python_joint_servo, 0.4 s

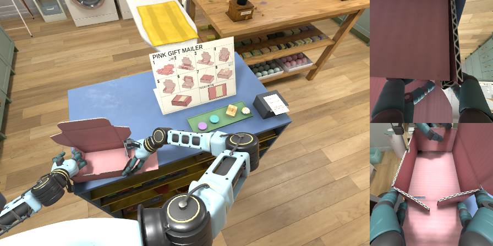R joints 59 56 -94 102 117 -33 19, 423 -85 828, 6 76 -65, 100 -7 1, 112, tips 18 -67 131, 19 83 121, -19 62 132, -19 -59 134. L joints 22 44 -64 123 -11 -67 -16, 478 115 861, 80 -9 -59, 8 100 -5, 16, tips 18 22 131, 19 -10 126, -19 0 127, -19 44 132. Torso joints 710. Base. Camera 26 -212 1627, 53 -17 -83, -27 -96 2
right.servo_j([1.035, 0.984, -1.634, 1.779, 2.048, -0.573, 0.330])
right.gripper.move(0.112)
right.move_thumb(0.018, -0.067, 0.131)
right.move_index(0.019, 0.083, 0.121)
right.move_middle(-0.019, 0.062, 0.132)
right.move_ring(-0.019, -0.059, 0.134)
left.servo_j([0.392, 0.771, -1.108, 2.152, -0.185, -1.171, -0.288])
left.gripper.move(0.016)
left.move_thumb(0.018, 0.022, 0.131)
left.move_index(0.019, -0.010, 0.126)
left.move_middle(-0.019, 0.000, 0.127)
left.move_ring(-0.019, 0.044, 0.132)
torso.move(0.710)
base.move(0.000, 0.000, 0.000)

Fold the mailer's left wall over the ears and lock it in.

right.servo_j([1.027, 0.979, -1.637, 1.768, 2.049, -0.573, 0.322])
right.move_thumb(0.018, -0.064, 0.132)
right.move_index(0.019, 0.079, 0.123)
right.move_middle(-0.019, 0.064, 0.132)
right.move_ring(-0.019, -0.065, 0.132)
left.servo_j([0.405, 0.781, -1.097, 2.163, -0.131, -1.188, -0.310])
left.gripper.move(0.002)
left.move_index(0.019, -0.008, 0.124)
left.move_middle(-0.019, -0.005, 0.126)
left.move_ring(-0.019, 0.044, 0.131)
